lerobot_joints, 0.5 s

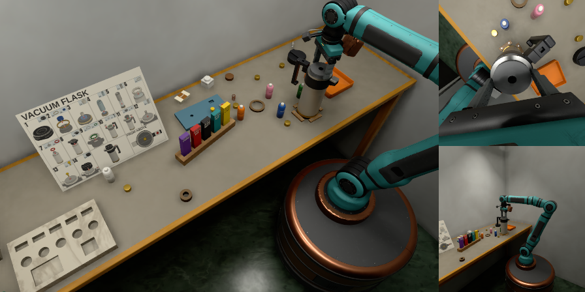R joints -14 -28 117 0 91 118, 364 74 236, 0 0 -100, 97 -24 0, 80. Camera -294 839 1017, 53 -28 -80, -46 -89 1
{"j1.pos": -13.8, "j2.pos": -27.7, "j3.pos": 116.9, "j4.pos": -0.1, "j5.pos": 90.7, "j6.pos": 117.8, "grip.pos": 73}

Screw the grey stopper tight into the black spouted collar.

{"j1.pos": -13.8, "j2.pos": -27.6, "j3.pos": 117.0, "j4.pos": -0.1, "j5.pos": 90.7, "j6.pos": 125.6, "grip.pos": 59}
